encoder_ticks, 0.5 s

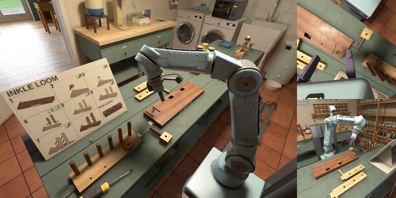R joints -11 17 19 79 -60 136 -65, 435 154 179, -29 -23 -93, -68 73 3, 72. Torso joints 276. Camera 140 576 601, 51 -57 -65, -72 -70 5
1921,2236,2260,2947,1370,3592,1305,72,276

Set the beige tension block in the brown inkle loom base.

1852,2338,2220,2975,1550,3580,1696,62,276
